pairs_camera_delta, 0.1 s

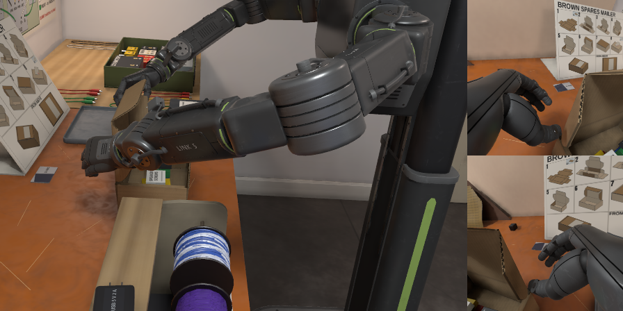R -238 -118 1219, 3 88 -48, -99 -4 -13, 28, tips 13 19 105, 18 60 106, 4 60 105, -11 60 102, -23 62 92. L -226 4 954, -4 26 96, 100 9 1, 29, tips 12 -19 104, 18 -60 105, 3 -60 105, -11 -60 102, -23 -62 91. Base. Camera 563, 9 -90 -42

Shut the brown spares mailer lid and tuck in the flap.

R: position x=+0 y=+0 z=-2 grip=-1 thumb thumb_x=+0 thumb_y=+0 thumb_z=+0 little little_x=+0 little_y=+0 little_z=+0 | L: position x=+0 y=+0 z=+0 grip=-1 thumb thumb_x=+0 thumb_y=+0 thumb_z=+0 middle middle_x=+0 middle_y=+0 middle_z=+0 ring ring_x=+0 ring_y=+0 ring_z=+0 little little_x=+0 little_y=+0 little_z=+0 | base forward=+0 left=+0 turn_left=+0.0
